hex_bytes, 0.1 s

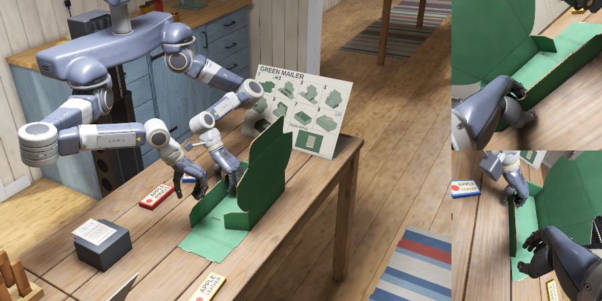R -163 825 1164, -17 98 -13, 90 21 38, 32, tips 15 24 125, 21 70 126, 4 71 126, -13 70 122, -27 72 109. L -50 926 1331, -3 100 -4, -77 0 64, 21, tips 15 -27 124, 21 -63 125, 4 -63 125, -13 -60 122, -27 -63 109. Base. Camera 959, -3 50 86, 100 6 0

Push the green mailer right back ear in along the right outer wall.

800800800800800800AAF8008008008008008008008008008008008008008008008047FA801800800800D9B80080080080081180080081180080D81D801800816800800800800
